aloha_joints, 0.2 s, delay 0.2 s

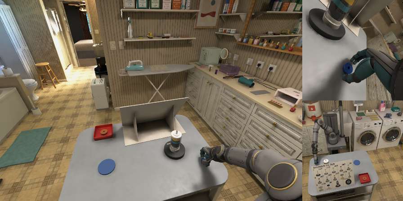R joints 90 32 51 120 -10 8 -29, 416 -246 883, 0 0 -100, 98 -18 0, 46, tips 13 10 104, 18 69 105, 4 68 106. Torso joints 541. Base. Camera 27 138 1537, 84 -19 -51, -22 -98 0
[1.565, 0.551, 0.890, 2.103, -0.181, 0.142, -0.511, 0.57, 0.013, 0.010, 0.104, 0.018, 0.069, 0.105, 0.004, 0.068, 0.106, 0.541, 0.000, 0.000, 0.000]

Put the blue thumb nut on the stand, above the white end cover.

[1.542, 0.566, 0.863, 2.105, -0.189, 0.119, -0.510, 0.56, 0.013, 0.011, 0.104, 0.018, 0.067, 0.105, 0.004, 0.067, 0.106, 0.541, 0.000, 0.000, 0.000]
